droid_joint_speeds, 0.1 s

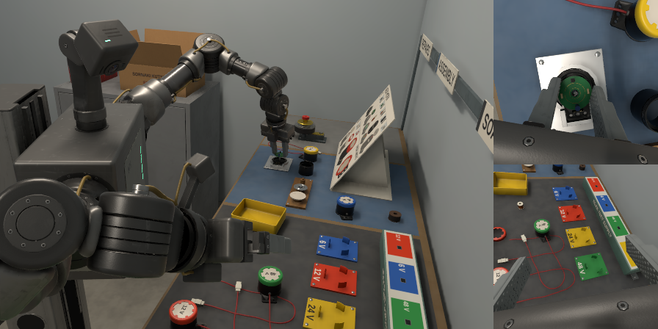R joints 73 105 -24 130 -56 41 -98, 349 -393 288, 58 61 -54, 81 -45 37, 110. L joints 128 47 -136 99 -72 3 5, 554 479 47, 20 25 -95, 76 -65 -1, 35. Torso joints 594. Base. Camera 301 -847 633, 9 90 -43, 100 -8 4

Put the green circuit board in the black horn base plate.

[0.01, 0.01, -0.01, 0.00, 0.01, 0.00, 0.00, 0.00, -0.06, 0.06, 0.00, 0.05, 0.08, -0.10, -0.02, 0.71, 0.000, 0.000, 0.000, 0.00]
